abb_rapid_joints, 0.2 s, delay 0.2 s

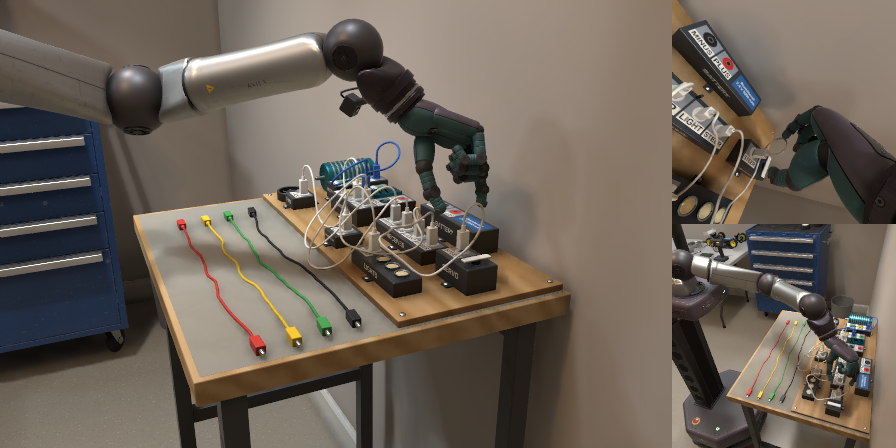R joints -26 110 -109 76 124 58 -55, 717 -179 934, -1 -47 -88, 100 -1 0, 29, tips 15 18 125, 15 81 126, 6 43 75, -10 40 66, -21 39 59. Torso joints 751. Base. Camera 265 -842 1190, 36 87 -34, 92 -39 -2
MoveAbsJ [-25.7,109.6,-109.2,75.8,123.9,58.5,-54.6], vmax, fine, tool0;
g_MoveTo 29.1;
Set_thumb [14.9,17.9,124.7];
Set_index [15.3,80.5,125.6];
Set_middle [6.3,43.4,74.6];
Set_ring [-9.9,39.8,66.3];
Set_little [-21.3,38.7,59.2];
Set_torso [751.3];
Set_base [0.0,0.0,0.0];

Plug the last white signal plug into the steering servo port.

MoveAbsJ [-25.4,110.2,-108.7,75.3,124.3,57.5,-55.0], vmax, fine, tool0;
g_MoveTo 7.6;
Set_thumb [15.8,31.8,122.8];
Set_index [16.3,62.6,123.7];
Set_middle [5.9,44.1,74.2];
Set_ring [-9.9,39.9,65.4];
Set_little [-21.1,38.7,59.3];
